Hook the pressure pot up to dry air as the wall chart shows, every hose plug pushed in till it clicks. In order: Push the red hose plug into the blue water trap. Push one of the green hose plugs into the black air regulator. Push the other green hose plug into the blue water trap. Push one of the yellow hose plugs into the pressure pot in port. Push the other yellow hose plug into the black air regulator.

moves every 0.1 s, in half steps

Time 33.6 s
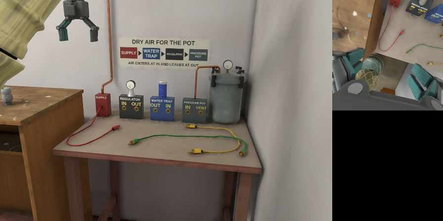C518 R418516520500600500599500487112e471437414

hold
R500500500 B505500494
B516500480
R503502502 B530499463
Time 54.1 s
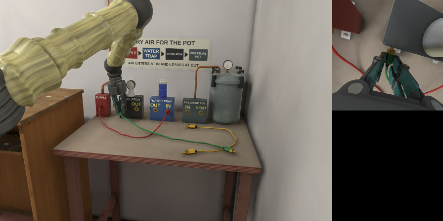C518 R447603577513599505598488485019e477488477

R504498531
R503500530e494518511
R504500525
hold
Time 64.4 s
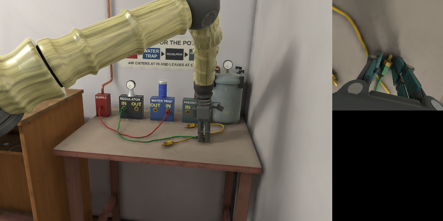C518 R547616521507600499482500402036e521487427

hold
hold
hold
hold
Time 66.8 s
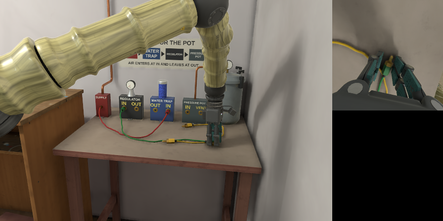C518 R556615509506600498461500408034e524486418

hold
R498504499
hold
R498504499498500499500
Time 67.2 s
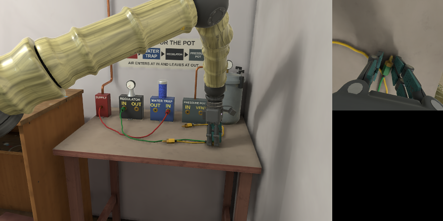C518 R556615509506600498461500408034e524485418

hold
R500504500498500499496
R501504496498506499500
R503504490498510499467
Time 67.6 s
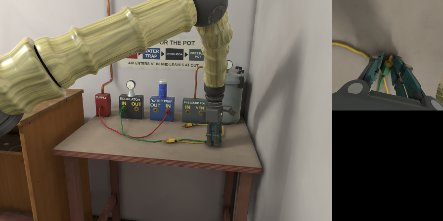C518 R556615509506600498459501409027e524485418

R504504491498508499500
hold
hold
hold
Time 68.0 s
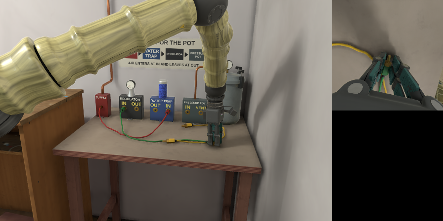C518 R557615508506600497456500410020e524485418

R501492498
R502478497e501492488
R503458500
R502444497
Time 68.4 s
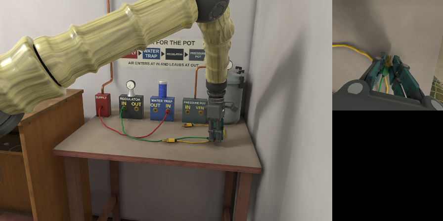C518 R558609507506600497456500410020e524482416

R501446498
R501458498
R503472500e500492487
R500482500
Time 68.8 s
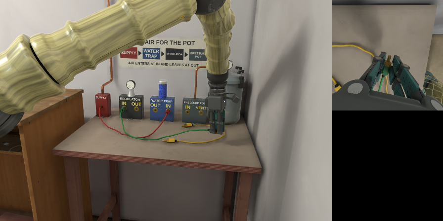C518 R558601507506600497456500410020e523478413

hold
R500496500
hold
hold
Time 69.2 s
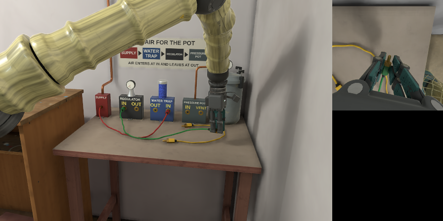C518 R558600507506600497456500410020e523478412

R488502516500496500500
R477502538500490500500
R465506561500478500500
R455508576500468500500e489520554
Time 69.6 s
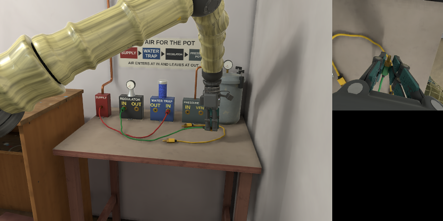C518 R553601517507600497468499405020e521479419

R451512583500462500500e489526559
R452516584502460501500e485528561
R459528572503470500500e485530556
R467538555503480500500e488532549
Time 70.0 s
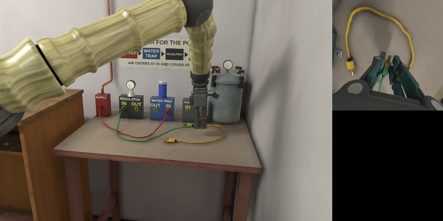C518 R543606534507600499492500400020e518485432

R482544531e494528535
R492542511e500524520
R497530500500500500500e503518510
R498514499500500500516
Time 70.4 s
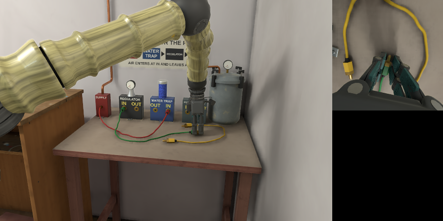C518 R542615536507600499495500400020e517491438

R498504499
R500500500
hold
hold
hold
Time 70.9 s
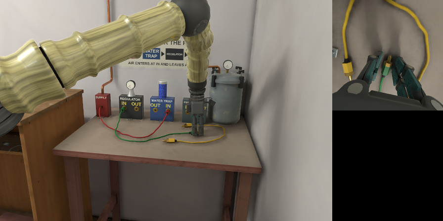C518 R542615537507600500495500400036e517491438

hold
R483500500
R470502500
R467504500
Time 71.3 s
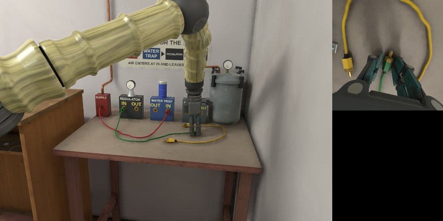C518 R538615537507600500495500400036e516490439

R469504502
R477502500
R487500500
R493500500
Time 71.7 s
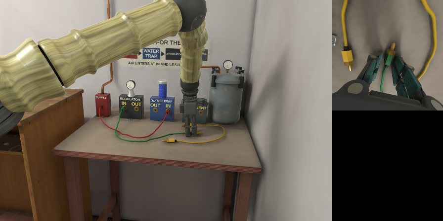C518 R534616537507600500495500400036e515489440

hold
R497500500500500500464
hold
hold
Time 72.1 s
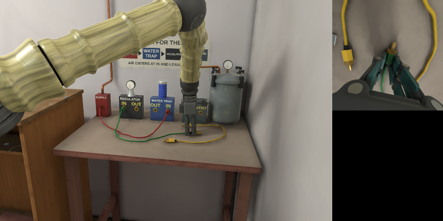C518 R534616537507600500495500400020e515488440

R500500500
hold
hold
hold
R500476500e503492490
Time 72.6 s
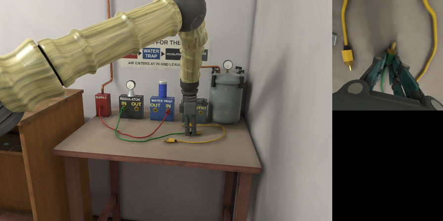C518 R534616537507600500495500400019e515489440

R497450500500498500500e502478481
R490422503498480499500e498466476
R481410506496458499500e496464475
R460420517496444499500e492470487
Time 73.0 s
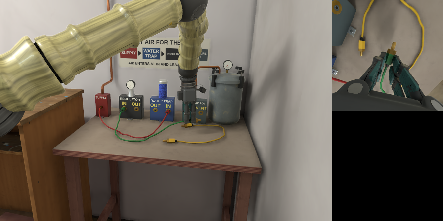C518 R531599538507600500517499401019e515482435

R440442527494436498500e488480503
R426470532492430497500e486494519
R421488536494426498500e484500528
R418498536495426496500e482502531
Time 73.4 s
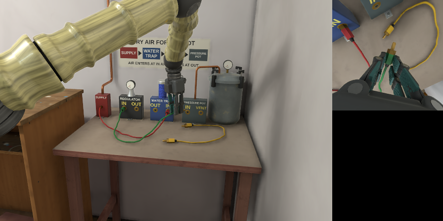C518 R517593544509600499560494420019e511479438

R415500537496426495500e482504531
R412502537496426495500e479506534
R410506540498428496500e476506539
R419522542498440496500e475514544
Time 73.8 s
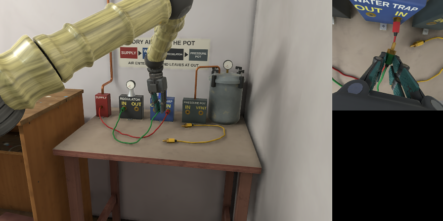C518 R495594554513599503595489471019e506480446

R433534540500458497500e475522546
R456544542501478498500e478530546
R478542543
R494526535
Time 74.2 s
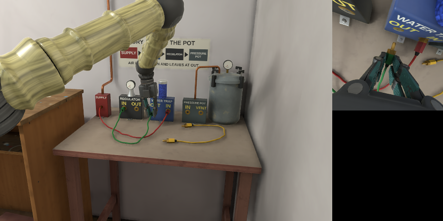C518 R487603563513599505598488485019e501487457

R501508526500500500500
R501498516
R501498508
hold
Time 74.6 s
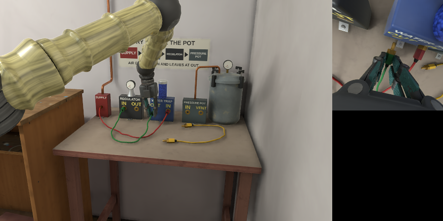C518 R487604566513599505598488485019e499489460

hold
hold
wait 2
R501498508
R504496515
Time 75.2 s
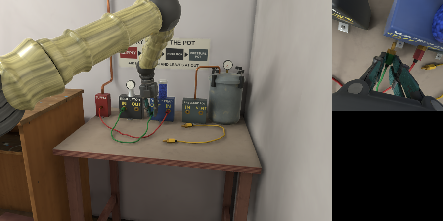C518 R488604567513599505598488485019e499489460

R503498522
R502498524
R501500516
hold
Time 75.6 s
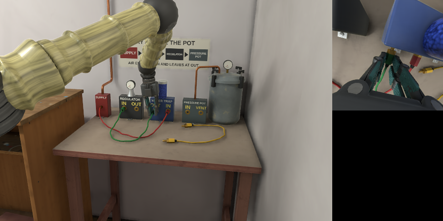C518 R489603571513599504598488485019e497491463

hold
R502498517e499510504
R503498530e495520514
R503498530e492514514
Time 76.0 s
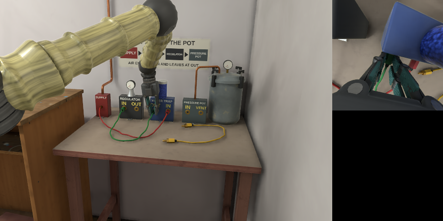C518 R489603573513599504598488485019e496493465

R502500524
R504500525
hold
R502500524
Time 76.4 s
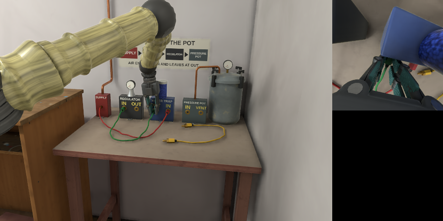C518 R489603574513599502598488485019e496494466

hold
hold
R499500512
R497500500
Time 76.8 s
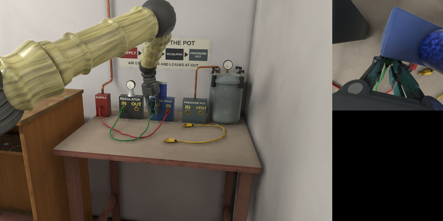C518 R489603574513599502598487485019e496494466

R498498496
hold
hold
R497498500503498500523
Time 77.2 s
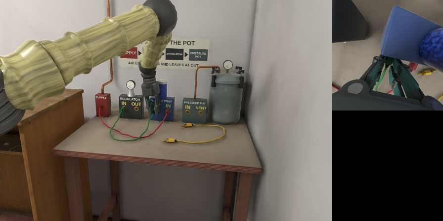C518 R489604573513599504598487485019e496493465

R498498499
hold
hold
R497500500
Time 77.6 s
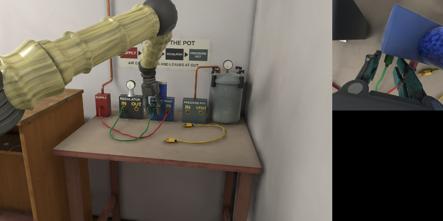C518 R489603573513599505598487485042e497492464

hold
hold
hold
R500480490
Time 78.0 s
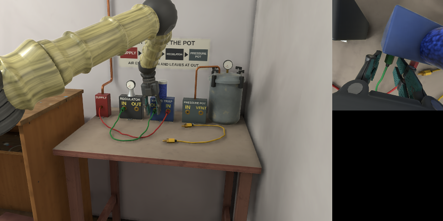C518 R489603573513599505598487485042e496492464

R503460482500498500500
R521448476500480500500e530478457
R540452470499458502500
R562466474500440503500
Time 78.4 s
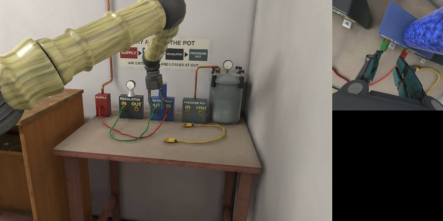C518 R495593567511599508599488507042e503488455

R573482479500428503500e557524443
R572494484499422502500e554538451
R567498487500420500500e548542459
R563498489500420500500e541542466
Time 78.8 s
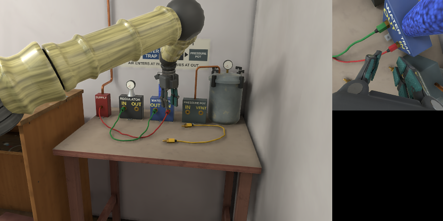C518 R511591564504599512578490562042e514494444

R564500488500422500500e534542471
R566502489500422500500e528540476
R570504487498422499500e524544481
R574512488498422499500
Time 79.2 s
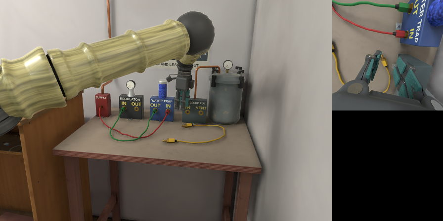C518 R526592561496599511530491595042e521504439

R574522488500428500500
R556536492500450500500
R534544495498474499500
R513536500
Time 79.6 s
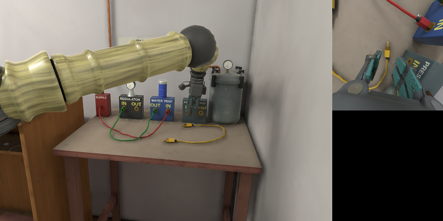C518 R537601560492599508498492600042e523513440

R502524501501498498500
R497512500
R497506500
hold
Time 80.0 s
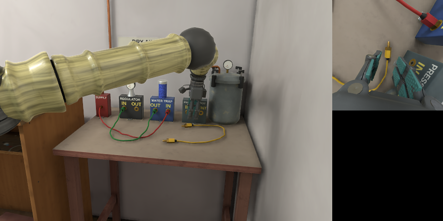C518 R537603560493599509497491600042e523514440

hold
hold
R500518500e502514501
R502540501e501524506
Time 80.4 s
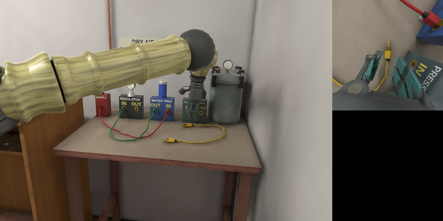C518 R537606560493599509498491600042e523515441

R500552503e500530510
R500548503
R499534502
R499518502
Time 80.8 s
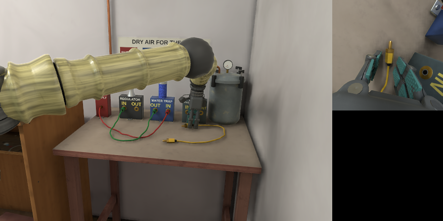C518 R538615561493599509498491600042e522521443

R497508500
hold
hold
R500502500500500500460
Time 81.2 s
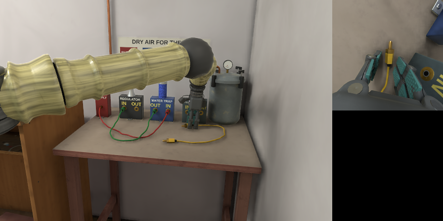C518 R538616560493599509497491600042e522521443

R498502499500500500460
R498502499500500500460
hold
hold
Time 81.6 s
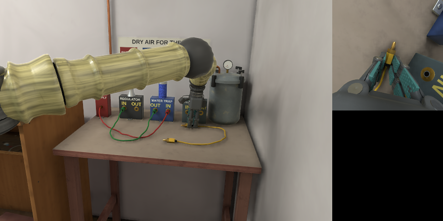C518 R538616560493599508497491600019e522521443

hold
R491490496499518502500
R484480491499540502500
R484474488497560500500e502466487
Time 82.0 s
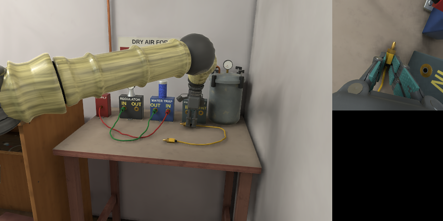C518 R536614559495599509518492598019e523518442

R486476489496574499500e499468492
R487482490494578501500e495468496
R488484493495580504500e492468501
R489482492495580504500e490468503
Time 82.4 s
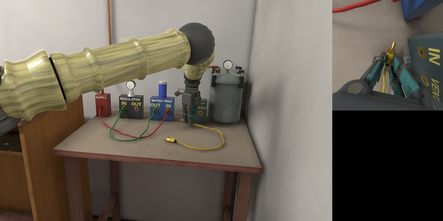C518 R533610557499600508571495570019e522511440

R488482493496580502500e490470503
R488482496496580502500e488470506
R486484495495580504500e487472508
R487478498496580505500e487472508
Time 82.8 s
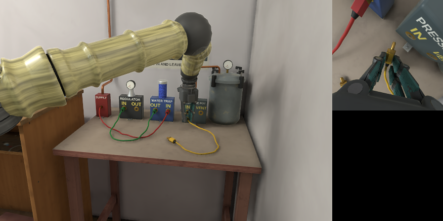C518 R531606556501600505599499517019e520504442

R486478505499576504500e484472511
R492482514499550502500e485486516
R497492518499522502500
R499500514
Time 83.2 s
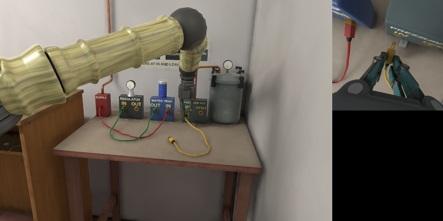C518 R529603558501600504599500485019e517501445

R501500508
hold
hold
R499498502
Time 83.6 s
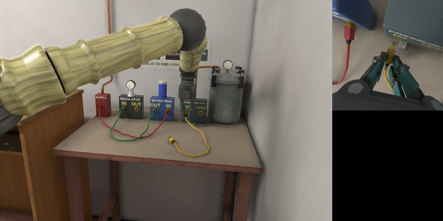C518 R530603559500600504599500485019e516502446

hold
hold
R501498506
R505498514
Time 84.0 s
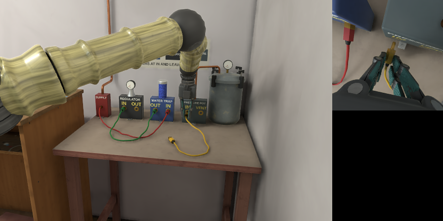C518 R530603561500600504599500485019e516502446

R506498522
R504498525
R500498517
hold
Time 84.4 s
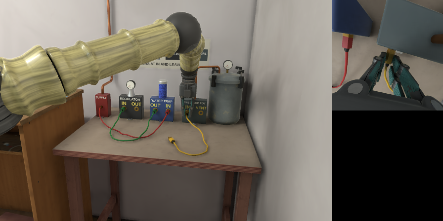C518 R531603564500600504599500485019e514504450

hold
hold
R501500516
R504500528
R503500530
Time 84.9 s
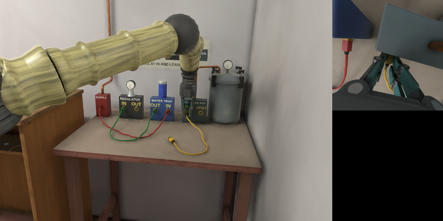C518 R531603567500600503599501485019e512505453

R504500525
R504500525
R504500525
R502500524
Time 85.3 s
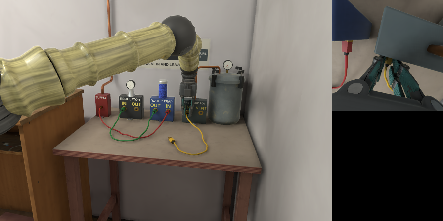C518 R531603567500600501599500485019e510507455

hold
hold
R499500512
R497500500
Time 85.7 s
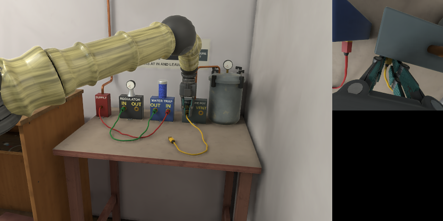C518 R531603567500600501599500485019e511506455

R497500498
R498498499
hold
R498498499
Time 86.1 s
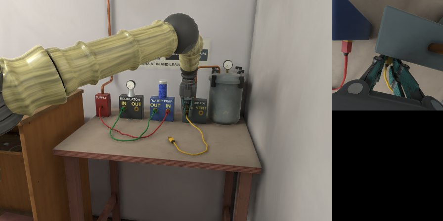C518 R531603567500600504599500485019e512505453

hold
hold
R498498499500500500523
Re504504495
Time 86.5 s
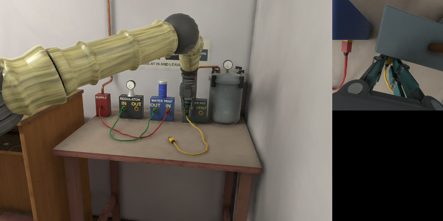C518 R531603567500600504599500485021e512505453

hold
R497500500
hold
hold
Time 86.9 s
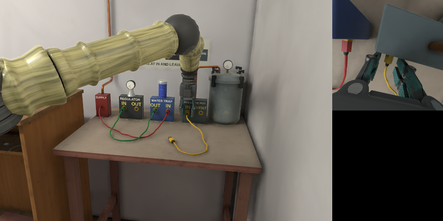C518 R531603566500600504599500485042e512505452

hold
hold
R497480490
R494462478
